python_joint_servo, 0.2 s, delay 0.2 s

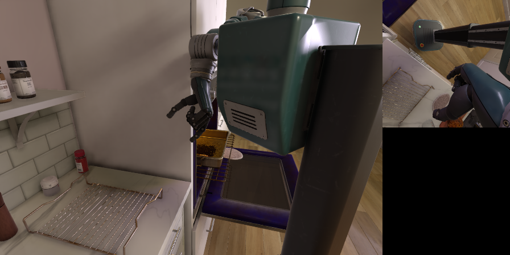R joints 111 16 -99 136 -76 53 70, 244 124 324, 27 67 -69, -67 -39 -64, 54, tips 15 0 124, 15 94 125, 6 44 74, -10 40 66, -22 39 59. Torso joints 839. Camera -220 384 525, 79 -49 -36, -53 -85 0
arm.servo_j([1.932, 0.273, -1.719, 2.377, -1.325, 0.932, 1.219])
arm.gripper.move(0.054)
arm.move_thumb(0.015, 0.000, 0.124)
arm.move_index(0.015, 0.094, 0.125)
arm.move_middle(0.006, 0.044, 0.074)
arm.move_ring(-0.010, 0.040, 0.066)
arm.move_little(-0.022, 0.039, 0.059)
torso.move(0.839)

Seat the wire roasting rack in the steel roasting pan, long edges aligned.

arm.servo_j([1.652, 0.445, -1.825, 2.405, -1.486, 0.659, 1.173])
arm.move_little(-0.021, 0.039, 0.059)
